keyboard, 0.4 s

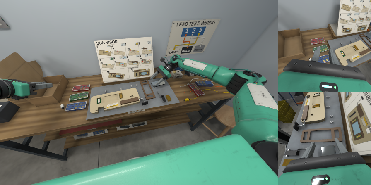R 117 485 555, -71 65 -28, -36 1 93, 69. L -459 321 340, 18 59 79, 97 1 -23, 30. Base. Head -12 48. Camera 561, 0 74 67, 100 0 0

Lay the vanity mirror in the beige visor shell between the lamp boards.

R> d58 w28 q1 j2
